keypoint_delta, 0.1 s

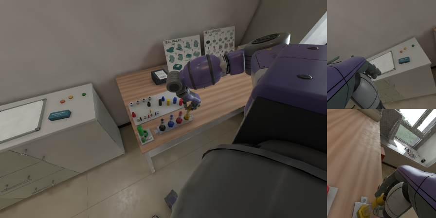R 149 474 408, 0 100 0, 100 0 9, 17, tips 15 30 125, 25 61 126, 6 62 125, -11 43 56. L -468 132 17, 0 100 0, 71 0 -71, 96, tips 15 12 123, 21 -106 124, 4 -106 125, -13 -107 122. Base. Head -45 50. Camera 577, 0 77 64, 100 0 0

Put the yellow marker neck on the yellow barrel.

R500500500496500495504500504t500499500i500502500m500502500r500500500 B500500500
